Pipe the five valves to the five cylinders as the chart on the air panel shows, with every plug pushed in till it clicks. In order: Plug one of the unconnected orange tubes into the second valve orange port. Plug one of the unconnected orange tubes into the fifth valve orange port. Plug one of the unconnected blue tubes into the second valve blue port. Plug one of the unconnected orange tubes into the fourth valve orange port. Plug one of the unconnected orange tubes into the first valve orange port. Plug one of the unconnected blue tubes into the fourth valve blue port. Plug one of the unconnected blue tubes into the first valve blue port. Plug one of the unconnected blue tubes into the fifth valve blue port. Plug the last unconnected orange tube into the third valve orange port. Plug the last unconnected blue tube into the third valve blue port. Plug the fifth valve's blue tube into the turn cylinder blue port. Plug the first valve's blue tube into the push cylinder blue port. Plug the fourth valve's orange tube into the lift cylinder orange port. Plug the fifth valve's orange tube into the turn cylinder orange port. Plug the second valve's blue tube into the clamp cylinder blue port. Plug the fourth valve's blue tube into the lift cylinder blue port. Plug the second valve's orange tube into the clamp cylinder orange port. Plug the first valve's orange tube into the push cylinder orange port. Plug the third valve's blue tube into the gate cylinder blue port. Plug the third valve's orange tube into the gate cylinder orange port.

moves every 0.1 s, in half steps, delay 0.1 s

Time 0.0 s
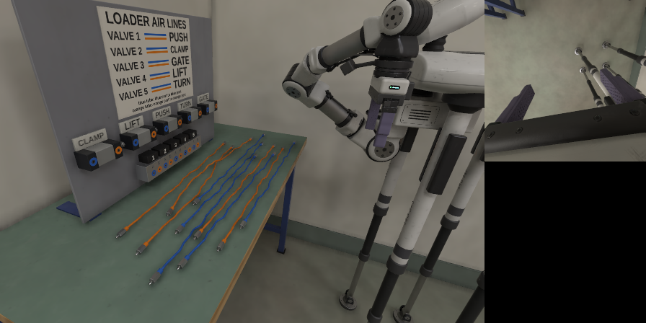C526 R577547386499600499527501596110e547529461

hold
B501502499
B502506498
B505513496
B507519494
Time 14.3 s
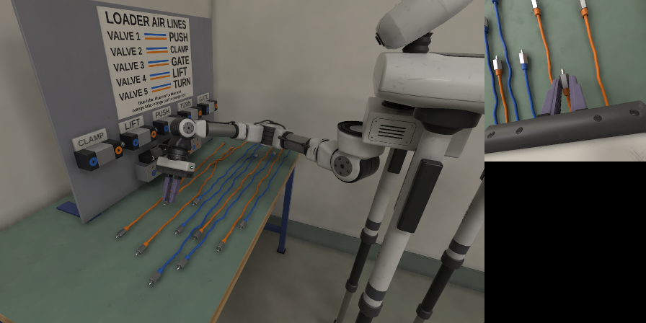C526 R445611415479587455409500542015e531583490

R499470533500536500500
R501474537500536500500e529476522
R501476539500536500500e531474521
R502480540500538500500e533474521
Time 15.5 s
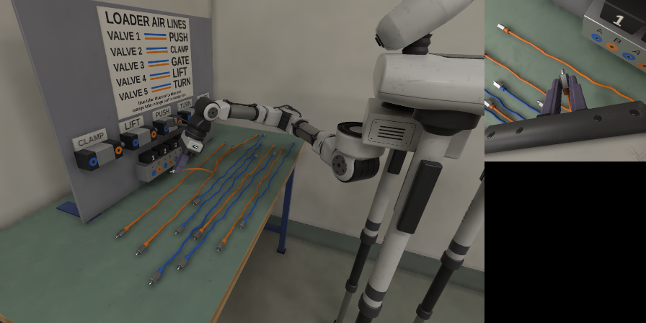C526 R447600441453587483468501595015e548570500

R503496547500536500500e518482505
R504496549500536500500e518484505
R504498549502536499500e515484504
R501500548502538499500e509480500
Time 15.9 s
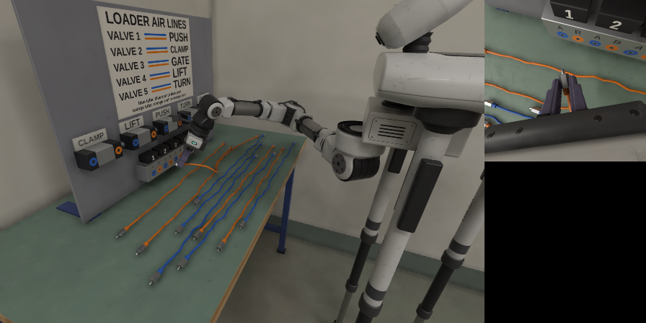C526 R448599451450587497494500600015e551566501

R496504547500538500500
R493510544500536500500
R487516540502536499500
R482522534502534499500
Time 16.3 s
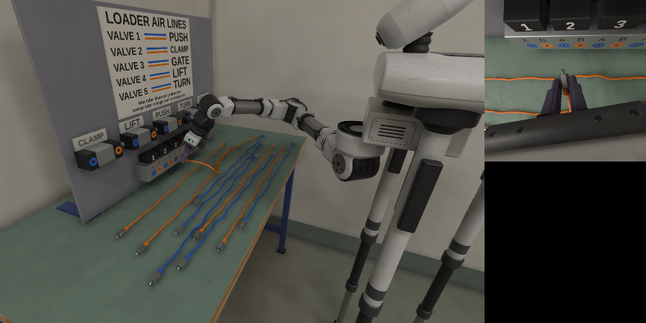C526 R447600461451587510521500598015e551564500

R481526528500528500500
R483528521501520502500e487502495
R484526513
R488520507
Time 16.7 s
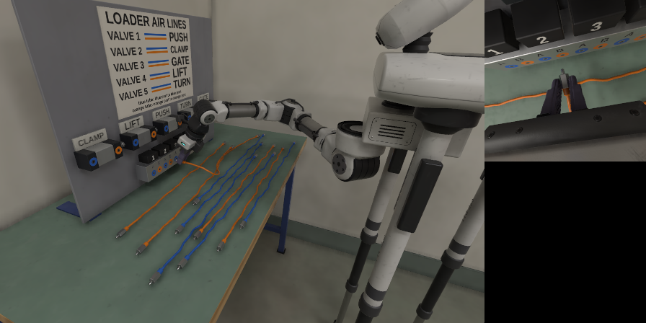C526 R443606466454586519539500592015e548565499

R491516504
R494508502
hold
R500500500
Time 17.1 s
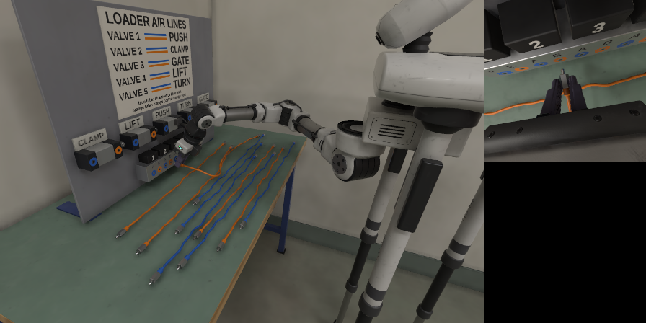C526 R442608467454586519539500592015e547566499

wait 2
R493498503
R483498507
R483498507
R487500506
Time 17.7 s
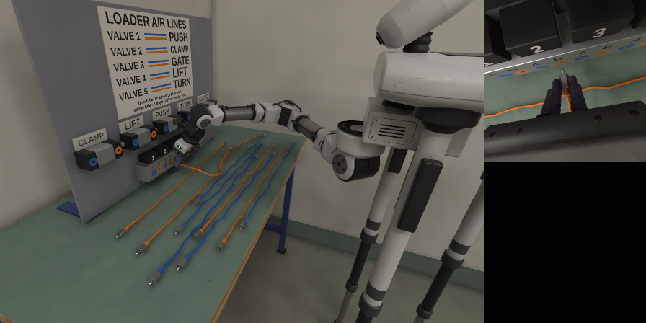C526 R439608468454586519539500592015e546566498

R489500505
R486502504
R486502504
R485504506
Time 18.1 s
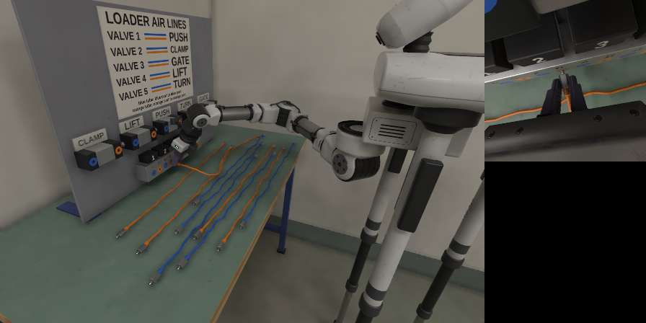C526 R437608469454587519539500592015e544567498

R482504508
R482504508
R485506506
hold
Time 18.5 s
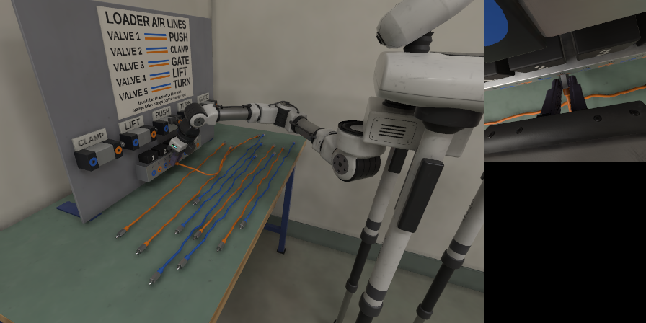C526 R436608470455587519538500592015e543567497

hold
R494504502e505496502
R502502499e508494503
hold
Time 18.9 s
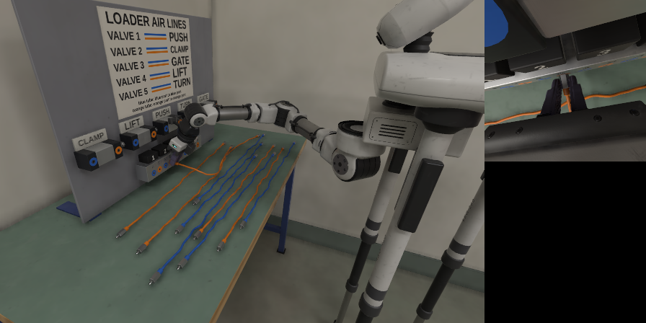C526 R436608470454587519539500592015e544566497

R502500499
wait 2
R502500499499500498514
R502500499499500498508
hold
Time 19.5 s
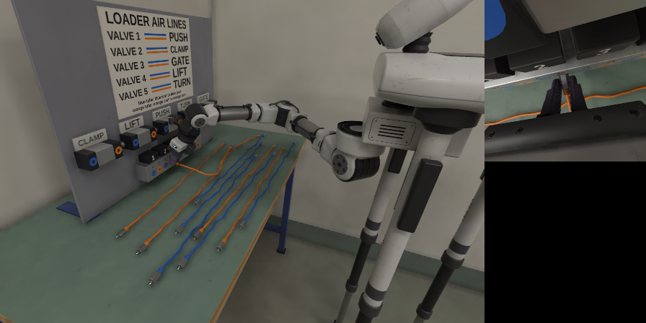C526 R436608470454587519539500592015e544566497

hold
R503492501
R506476499
R519458503
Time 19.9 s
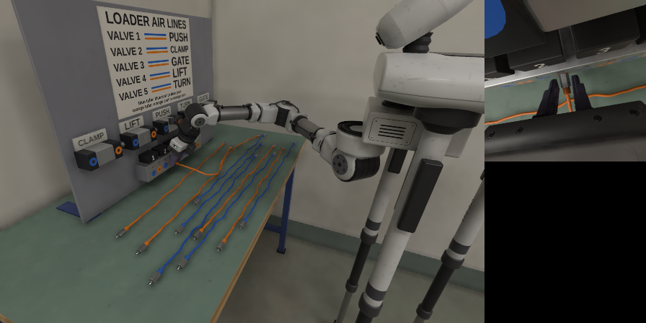C526 R437607469454587519539500592023e544565497

R537444510
R558448527500506500500e554468518
R575464548500514500500e574472525
R580478568500524500500
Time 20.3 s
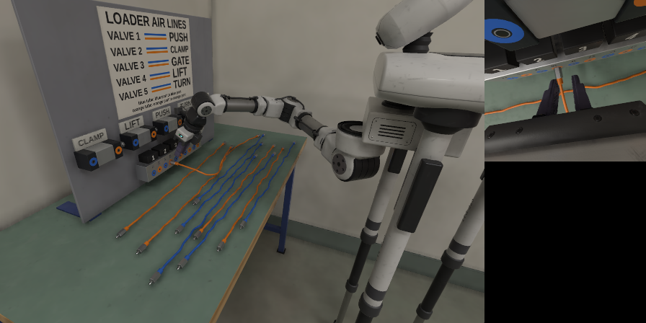C526 R446597473454587521541500591023e555560501

R575490583500534500500
R565494594500538500500e564494516
R559498601499538498500e559490511
R553498603499538498500e549492507
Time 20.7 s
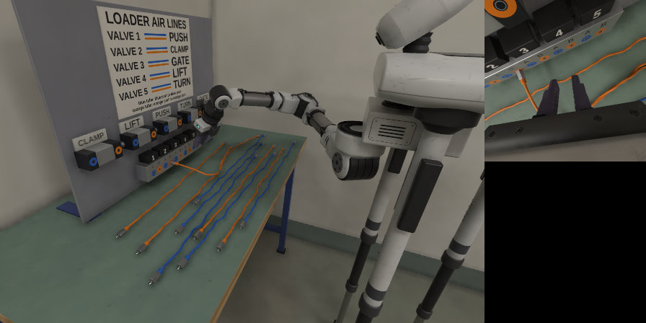C526 R461594491460586531561500579023e569558505

R550500605500540500500e542498506
R546500606502540499500e539498505
R546502606502538499500e529496503
R543504605500538500500e525498502
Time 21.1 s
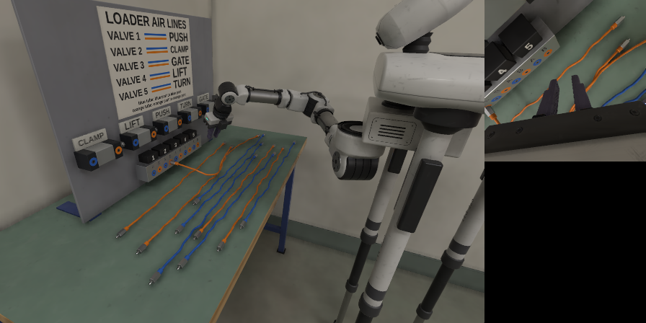C526 R472594513471587540581500558023e577558506

R543508605500540500500e520502502
R544514603502540499500e514506503
R546522600502538499500e508510503
R544532592502538499500e503512503
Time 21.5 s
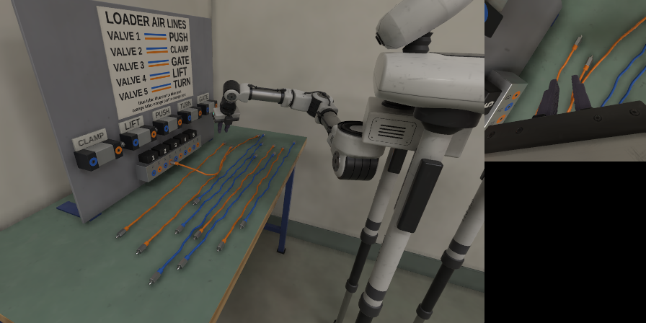C526 R482596535483587547594500533023e580559506

R539540579500538500500e499516503
R532542558500534500500
R522538536502530499500
R512528519502520499500
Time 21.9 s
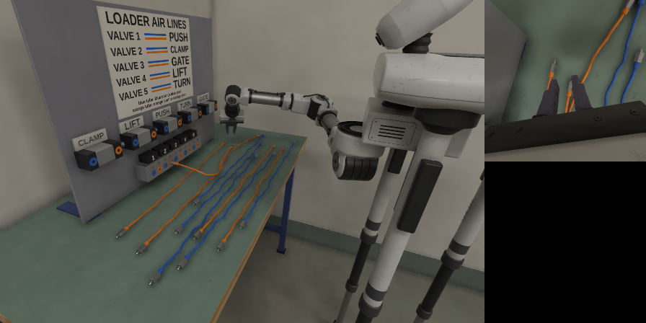C526 R490605550496587549600500507023e580563507

hold
R501502502500502500500
hold
hold
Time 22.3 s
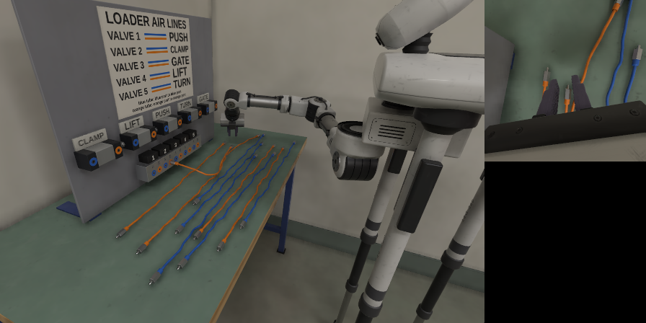C526 R490607552500587550600500501023e579564507

R483512507500502500506
R467524514
R454536520500504500500
R453542522500506500500e445520493
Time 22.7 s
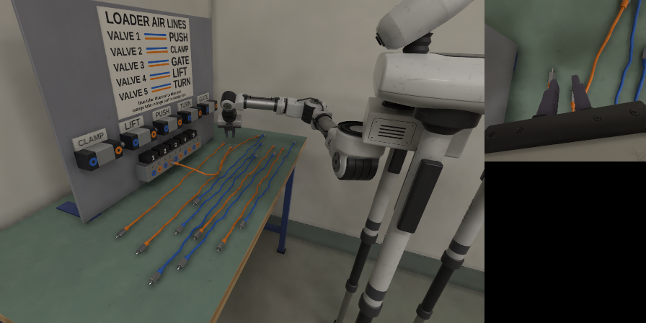C526 R485611554501587550600500499029e572567507

R463546516502506499500e456518493
R476546510502506499500e467520495
R487542506
R494530502501502502500
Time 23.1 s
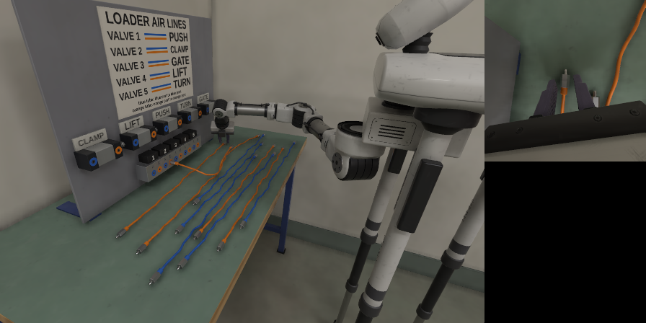C526 R479621557503587550600499495029e564571505

R500516500501502502500
hold
hold
R500512500497500499472
hold
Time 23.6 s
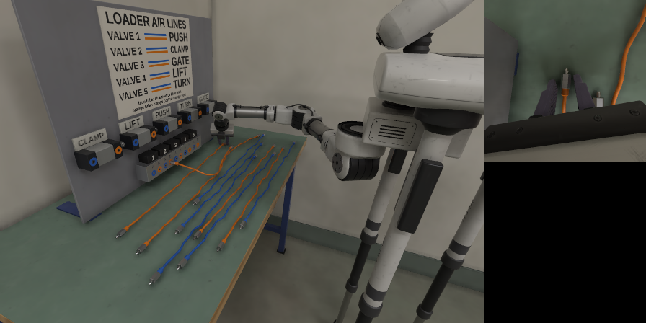C526 R479622557503586551600501494029e564572506

hold
hold
R500512500499500498500
R501512502
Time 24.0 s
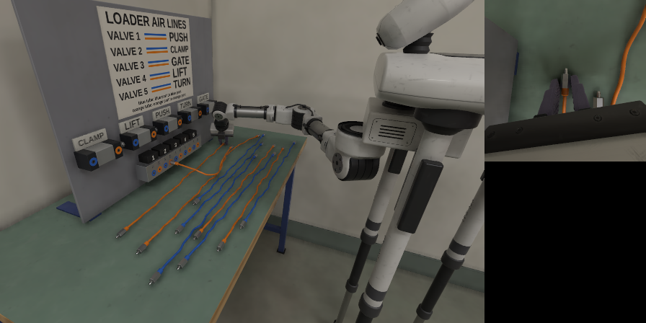C526 R479622557503586550600501494014e564572506

hold
hold
R504504498
R509490496
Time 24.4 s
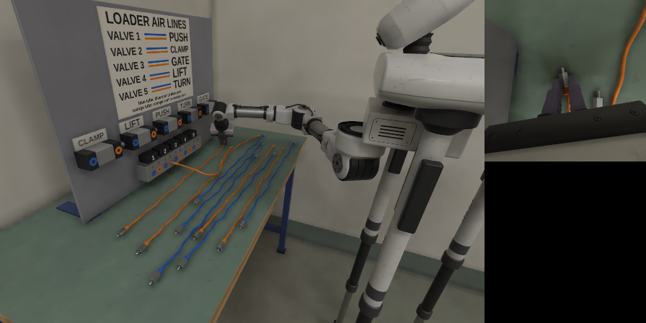C526 R479622557503586550600501494013e564572506

R517474488499494498500
R525460483500486500500
R527458473498478501500e560472507
R528456468498470501500
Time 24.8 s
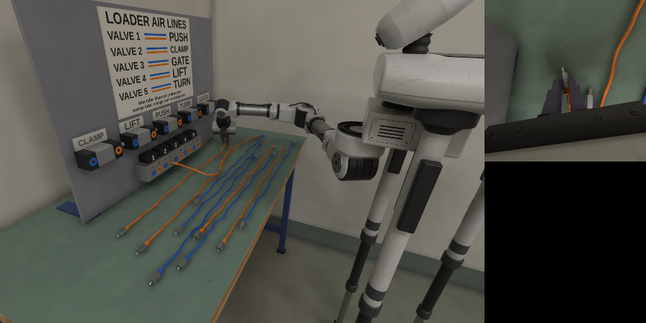C526 R483616554500586550600500501013e573568507

R525454461500464500500
R523456453498464501500
R518460446497464499500
R514466442497464499500e547484497
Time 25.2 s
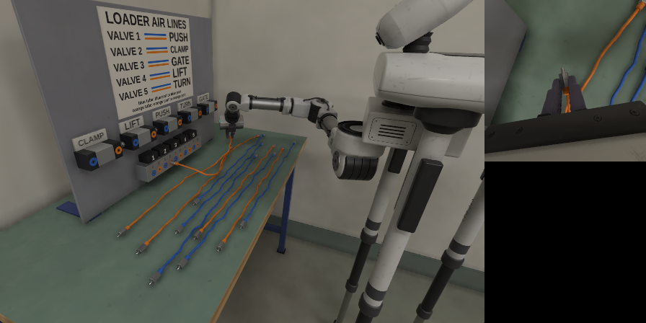C526 R488607545487586549597501526013e586564507

R508472438500464500500e544486496
R502476434500464500500e533492496
R496480430498464501500e527496497
R491484430498464501500
